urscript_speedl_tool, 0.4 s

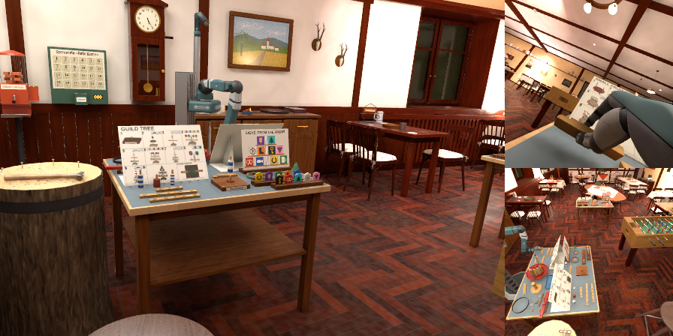R 4 491 2475, 62 67 -42, 32 -69 -65, 3, tips 16 33 124, 16 56 126, 7 45 63. Base. Camera 1311, 1 25 97, 100 -5 0

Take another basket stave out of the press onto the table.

speedl(in_tool([-0.016, -0.035, 0.035, 0.00, -0.01, 0.01]), a=5)
rq_move(255)
set_thumb([0.000, 0.000, 0.000])
set_index([0.000, 0.000, 0.000])
set_middle([0.000, 0.000, 0.000])
set_base([0.000, 0.000, 0.000])
